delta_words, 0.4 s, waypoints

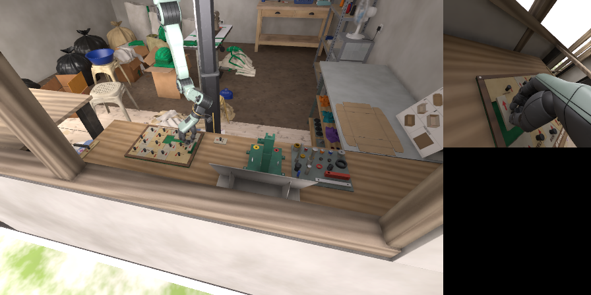R -214 820 893, -1 100 -1, -92 -1 -40, 6, tips 20 43 149, 31 68 150, 8 67 150, -14 51 69. Base. Camera 886, -2 70 71, 100 2 0

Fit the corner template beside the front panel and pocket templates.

R right 2 down 20 tipright 1 close 5t501506499i499497499m500498499r500500500 B500500500
